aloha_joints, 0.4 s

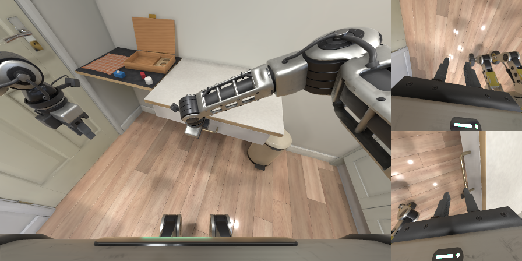R joints 93 7 -119 95 65 -71 27, 464 -16 138, 40 -14 -90, 85 -30 43, 33. L joints 99 79 -105 114 -91 84 15, 372 363 228, 0 0 -100, -34 -94 0, 36. Torso joints 377. Base. Head 0 52. Camera 115 0 571, 62 0 -79, 0 -100 0
[1.736, 1.378, -1.828, 1.993, -1.583, 1.474, 0.267, 0.33, 1.620, 0.115, -2.070, 1.652, 1.134, -1.242, 0.477, 0.30, 0.377, 0.000, 0.000, 0.000, 0.001, 0.907]

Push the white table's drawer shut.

[1.737, 1.379, -1.826, 1.993, -1.582, 1.476, 0.267, 0.33, 1.670, 0.131, -2.024, 1.711, 1.184, -1.291, 0.476, 0.45, 0.377, 0.000, 0.000, 0.000, -0.001, 0.906]
